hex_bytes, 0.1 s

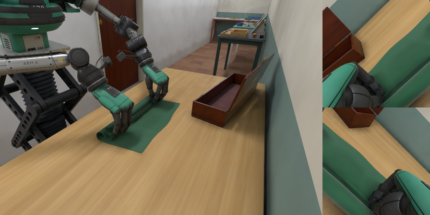R -111 330 482, -1 100 -1, 95 1 -32, 0, tips 15 40 125, 22 51 126, 4 48 126, -12 47 121, -27 49 109. L -15 330 667, -1 100 -1, -82 -1 58, 0, tips 15 -38 126, 22 -49 125, 4 -47 126, -12 -47 122, -27 -49 109. Base. Camera 1134, 1 48 88, 100 -2 0

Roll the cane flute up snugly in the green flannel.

800800800800800800FFF800800800800800800800800800800800800800800800800800800800800800FFF800800800800800800800800800800800800800800800800800800
